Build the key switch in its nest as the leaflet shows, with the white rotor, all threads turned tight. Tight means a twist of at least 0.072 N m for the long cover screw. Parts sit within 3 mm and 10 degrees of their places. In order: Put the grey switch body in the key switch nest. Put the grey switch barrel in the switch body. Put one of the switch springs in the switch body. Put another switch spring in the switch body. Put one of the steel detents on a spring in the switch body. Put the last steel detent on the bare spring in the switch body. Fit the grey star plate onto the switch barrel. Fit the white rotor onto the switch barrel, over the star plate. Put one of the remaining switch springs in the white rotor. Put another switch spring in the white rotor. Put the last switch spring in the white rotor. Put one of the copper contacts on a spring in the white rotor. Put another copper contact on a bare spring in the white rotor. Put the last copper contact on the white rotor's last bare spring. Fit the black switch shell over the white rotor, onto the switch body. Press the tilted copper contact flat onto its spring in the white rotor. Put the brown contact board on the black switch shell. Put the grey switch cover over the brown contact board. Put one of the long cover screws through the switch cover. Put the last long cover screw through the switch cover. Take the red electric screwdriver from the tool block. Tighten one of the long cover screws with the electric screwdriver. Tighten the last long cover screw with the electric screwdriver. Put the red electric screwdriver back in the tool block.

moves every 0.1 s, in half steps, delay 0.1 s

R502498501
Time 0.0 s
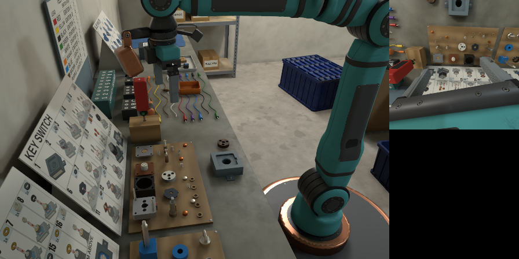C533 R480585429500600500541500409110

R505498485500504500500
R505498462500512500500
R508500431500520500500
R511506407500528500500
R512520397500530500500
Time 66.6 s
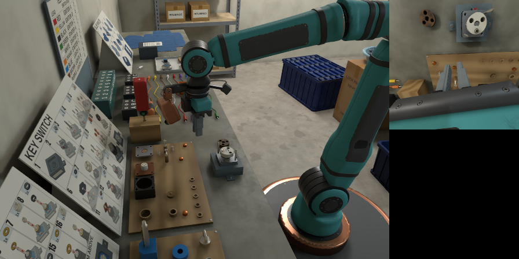C533 R495625444500600500534500406014

R402532556
R419554547
R442570533
R468574517
R487560509
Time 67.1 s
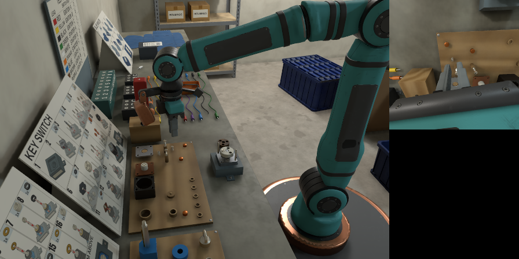C533 R479636453500600500534500406014

R499536502
hold
R502502499
hold
hold
hold
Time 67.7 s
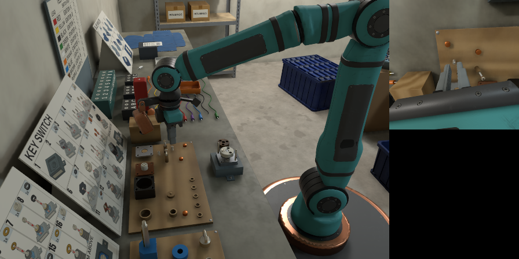C533 R479641453500600500534500406014

R504512499
R504528499
R504536499
R504532501
R502518501
hold
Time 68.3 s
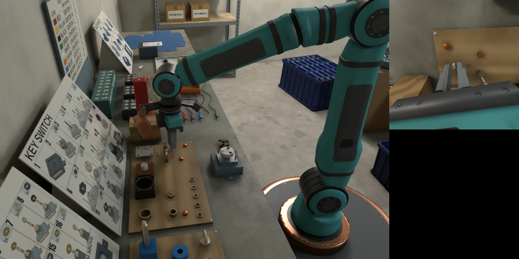C533 R479646453500600500534500406014

hold
hold
hold
R502498499500500500486
hold
hold
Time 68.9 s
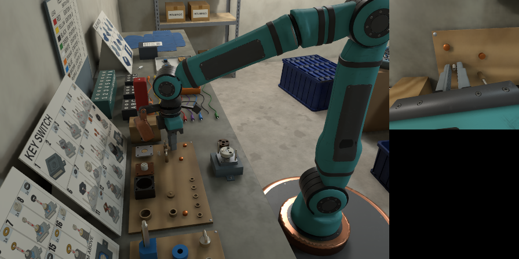C533 R479647453500600500534500406007

hold
R502484501
R502462501
R504430499
R509400497
R529392488500502500500
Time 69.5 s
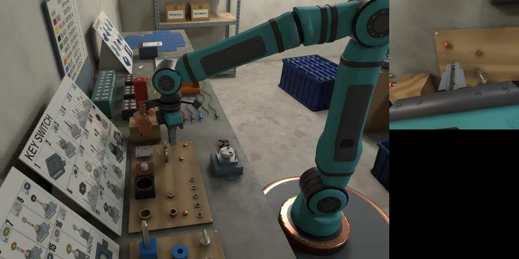C533 R479639453500600500534500406007

R562404475500504500500
R593434461500506500500
R615460451500506500500
R624480448500506500500
R627492446500506500500
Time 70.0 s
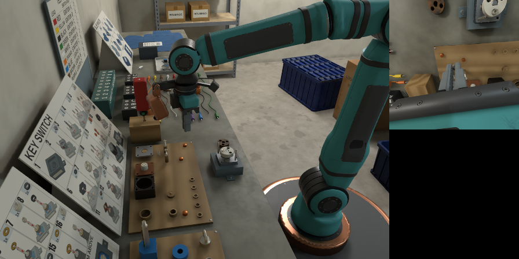C533 R496625446499600500530501405007

R626498448500506500500
R624502450498508499500
R609510456
R588518466499506498500
R559522478
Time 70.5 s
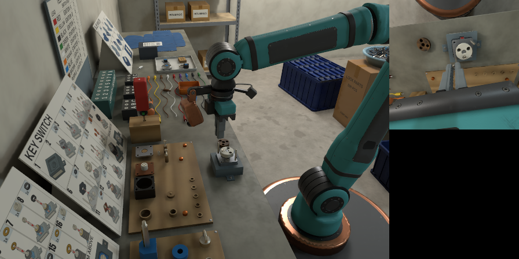C533 R520627436499600500526500403007

R531516488
hold
hold
hold
R502506501499498502500
R502514501499496502500
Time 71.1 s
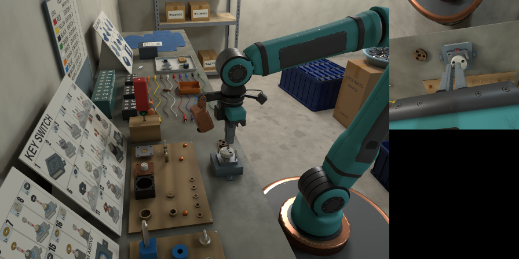C533 R524629435500600500525500403007

R502520501
R502522501
R502522501
R502520501
R502514501
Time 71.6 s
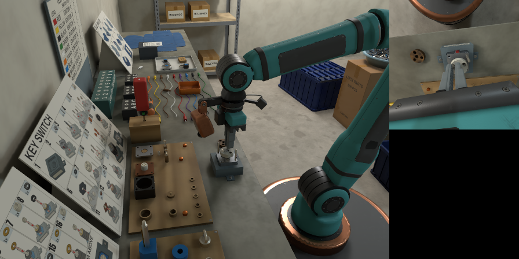C533 R524633435500600500527500404007

hold
hold
hold
R502498501500500500510
R502498501500500500507
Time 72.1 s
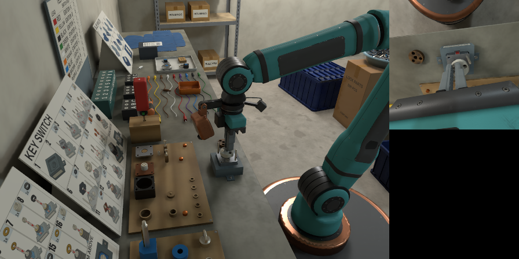C533 R524635435500600500527500404010

hold
hold
R502494501
R499476502
R493458502
R462450509500502500500
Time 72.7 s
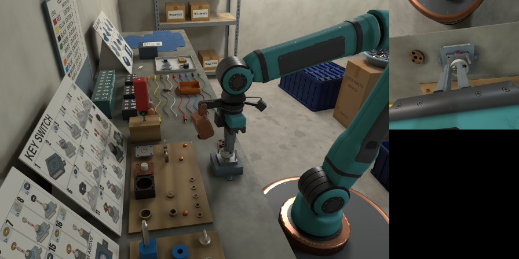C533 R524633435500600500527500404014

R426456515500504500500
R393474522500506500500
R377486526500508500500
R373494526500508500500
R374496529500508500500
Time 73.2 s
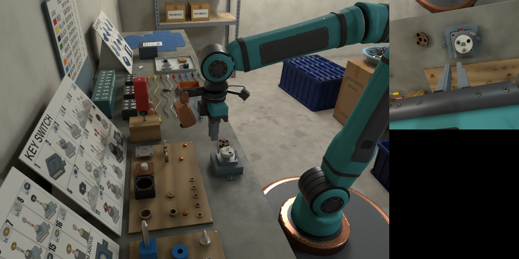C533 R506626438500600500524500403014

R375498527500508500500
R377500528501508502500
R379508526501508502500
R384518524501506502500
R400538520500506500500
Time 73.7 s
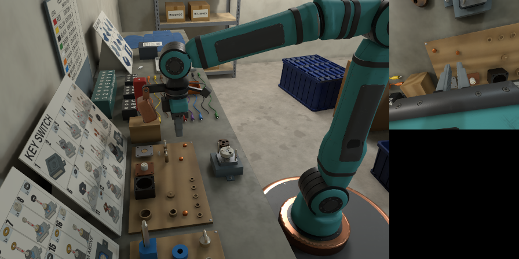C533 R481627443500600500518500402014

R420558517
R451568510
R475564505
R494544500
hold
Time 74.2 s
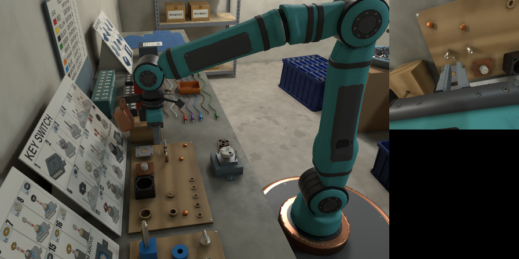C533 R467639446501600500516500401014

hold
hold
hold
R504514499
R505528497
R505536497
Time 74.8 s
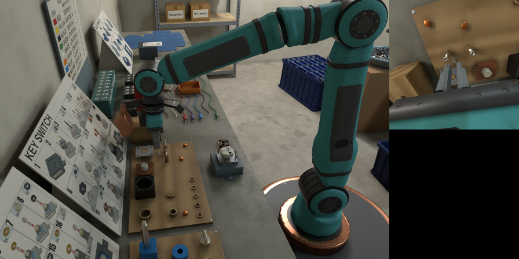C533 R467642446500600500516500401014

R504532499
R504520499
hold
hold
hold
